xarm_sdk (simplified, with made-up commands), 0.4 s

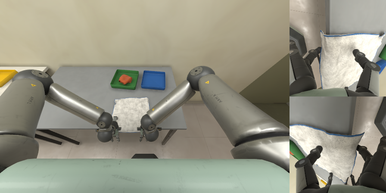R 383 11 2, 49 18 -85, -87 -1 -50, 83, tips 0 -52 145, 23 102 129, 0 50 147, -23 102 129. L 381 209 1, 50 7 -87, 87 0 50, 83, tips 0 51 145, 23 -103 129, 0 -49 147, -23 -102 129. Base. Head 0 53. Camera 129 2 695, 60 0 -80, 0 -100 0
right.set_servo_cartesian([383.3, 11.3, 2.4, -149.7, 8.5, -84.3])
right.set_gripper_position(562)
right.move_thumb(0.0, -51.6, 145.2)
right.move_index(23.0, 102.5, 129.1)
right.move_middle(0.0, 49.5, 146.6)
right.move_ring(-23.0, 102.5, 129.1)
left.set_servo_cartesian([381.2, 209.2, 0.7, 150.1, -3.3, 91.9])
left.set_gripper_position(558)
left.move_thumb(0.0, 51.1, 145.2)
left.move_index(23.0, -102.5, 129.2)
left.move_middle(0.0, -49.4, 146.9)
left.move_ring(-23.0, -102.4, 128.9)
base.move(0.0, 0.0, 0.0)
head.move(0.1, 53.1)

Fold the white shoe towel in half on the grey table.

right.set_servo_cartesian([377.5, 10.9, 5.4, -150.2, 9.1, -84.9])
right.set_gripper_position(489)
right.move_thumb(0.0, -46.1, 145.2)
right.move_index(23.0, 102.7, 128.9)
right.move_middle(0.0, 44.4, 146.6)
right.move_ring(-23.0, 102.7, 128.9)
left.set_servo_cartesian([376.7, 208.9, 5.0, 150.1, -3.3, 91.9])
left.set_gripper_position(493)
left.move_thumb(0.0, 46.1, 145.2)
left.move_index(23.0, -102.2, 129.5)
left.move_middle(0.0, -45.9, 146.9)
left.move_ring(-23.0, -102.4, 128.8)
